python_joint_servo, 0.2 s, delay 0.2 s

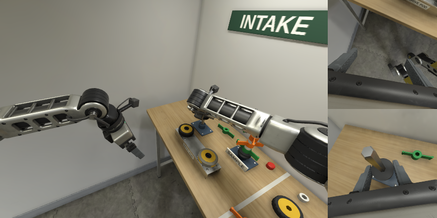R joints 75 1 -87 59 -146 76 83, 640 -18 945, 64 -21 -74, -31 -95 0, 47. L joints 51 70 -58 131 -109 76 18, 375 217 962, 26 -22 -94, -64 -77 0, 110. Torso joints 453. Base. Camera 123 26 1340, 76 24 -61, 30 -95 0
right.servo_j([1.317, 0.017, -1.525, 1.022, -2.542, 1.332, 1.452])
right.gripper.move(0.047)
left.servo_j([0.890, 1.215, -1.010, 2.293, -1.902, 1.318, 0.315])
left.gripper.move(0.110)
torso.move(0.453)
base.move(0.000, 0.000, 0.000)

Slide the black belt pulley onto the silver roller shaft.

right.servo_j([1.281, -0.015, -1.631, 0.935, -2.530, 1.224, 1.512])
right.gripper.move(0.037)
left.servo_j([0.890, 1.215, -1.010, 2.293, -1.901, 1.318, 0.315])
